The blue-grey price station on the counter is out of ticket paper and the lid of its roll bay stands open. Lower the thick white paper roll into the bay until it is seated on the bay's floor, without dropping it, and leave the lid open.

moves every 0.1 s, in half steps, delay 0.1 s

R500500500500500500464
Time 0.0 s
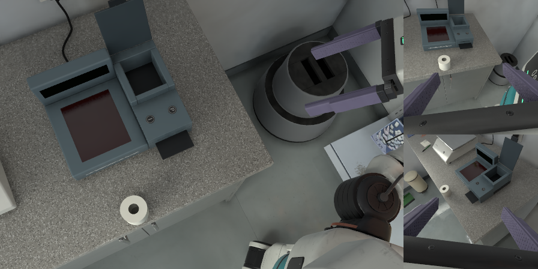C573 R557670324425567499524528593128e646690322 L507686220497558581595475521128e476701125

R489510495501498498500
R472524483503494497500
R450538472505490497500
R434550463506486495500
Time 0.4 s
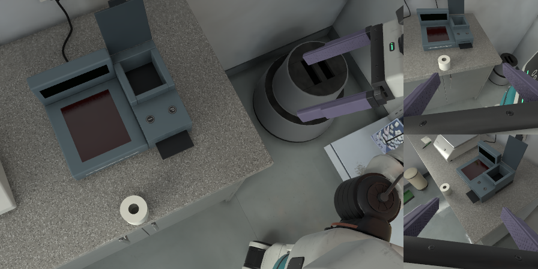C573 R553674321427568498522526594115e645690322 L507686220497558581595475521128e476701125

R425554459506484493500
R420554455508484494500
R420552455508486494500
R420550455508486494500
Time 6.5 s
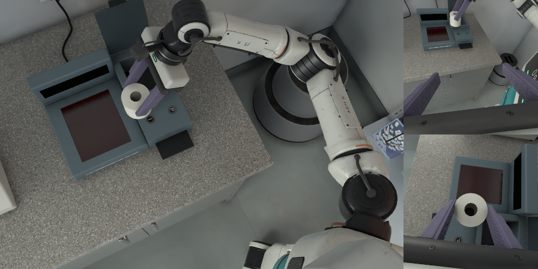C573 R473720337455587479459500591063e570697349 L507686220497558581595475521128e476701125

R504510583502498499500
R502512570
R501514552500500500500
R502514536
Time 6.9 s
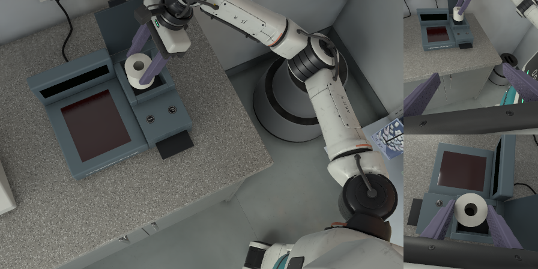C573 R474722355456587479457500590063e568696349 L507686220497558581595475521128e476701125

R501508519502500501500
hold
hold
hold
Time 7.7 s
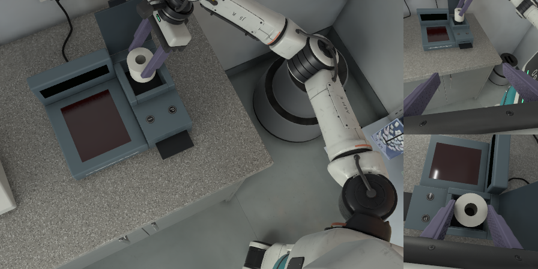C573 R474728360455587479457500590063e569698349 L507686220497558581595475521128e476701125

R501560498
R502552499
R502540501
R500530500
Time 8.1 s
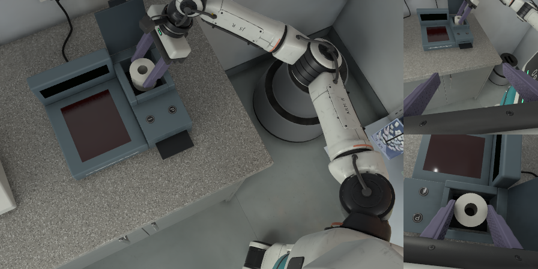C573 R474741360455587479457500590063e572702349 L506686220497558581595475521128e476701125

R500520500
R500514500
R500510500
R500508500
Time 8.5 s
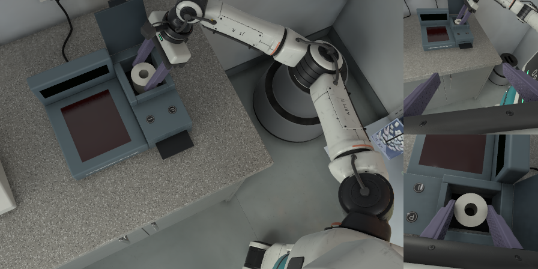C573 R474746360455587479457500590063e573704349 L506686220497558581595475521128e476701125

hold
R500504500
hold
hold
R500500500500500500500
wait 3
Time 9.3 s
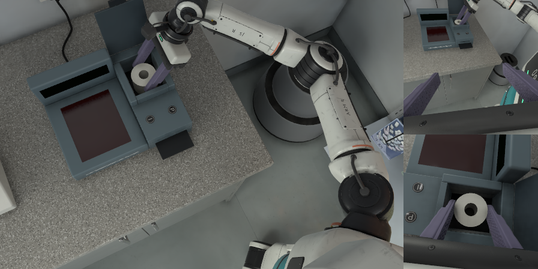C573 R474747360455587479457500590063e573704349 L507686220497558581595475521128e476701125

R500500500500500500510
R500500500500500500508
hold
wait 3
R500494500
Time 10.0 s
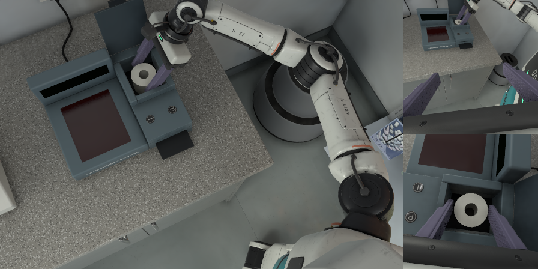C573 R474747360455587479457500590071e573704349 L507686220497558581595475521128e476701125

R500476500
R502454499
R503434497
R509420492
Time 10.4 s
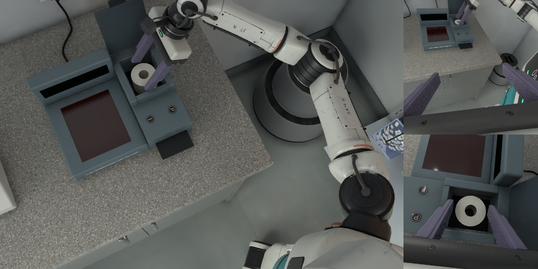C573 R474740360455587479457500590071e573703349 L506686220497558581595475521128e476701125

R522414482
R539422468
R556442454
R567462445
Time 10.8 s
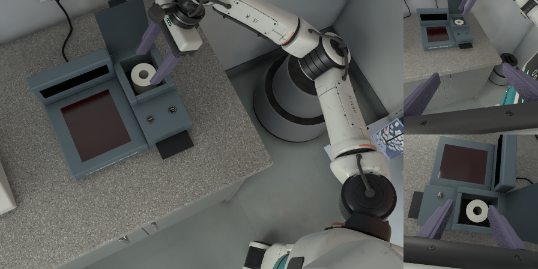C573 R481722354455587479457499590071e575697350 L506686220497558581595475521128e476701125

R567476443
R562486448
R550492459
R534496471
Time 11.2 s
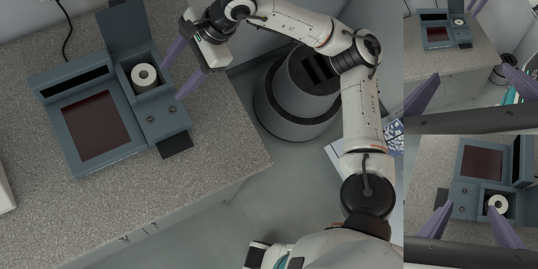C573 R495717343455587480457499590071e590694351 L507686220497558581595475521128e476701125

R517500484
hold
hold
hold
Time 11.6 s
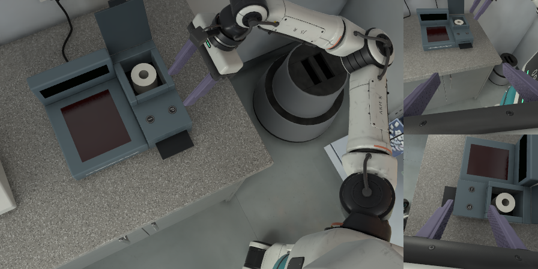C573 R498717340455587479457500590071e596692350 L507686220497558581595475521128e476701125

hold
hold
hold
hold
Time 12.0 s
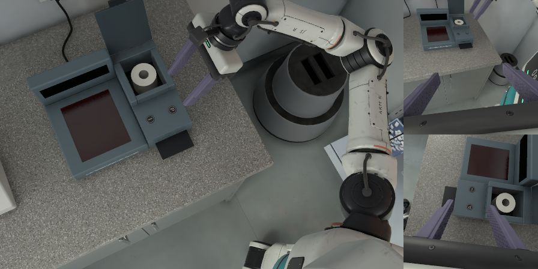C573 R498717340455587479457500590071e596692350 L507686220497558581595475521128e476701125

hold
hold
hold
hold
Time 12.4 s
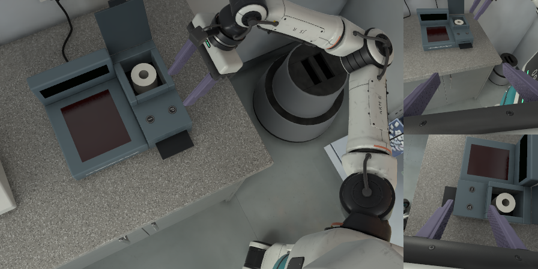C573 R498717340455587479457500590071e595692350 L507686220497558581595475521128e476701125

done
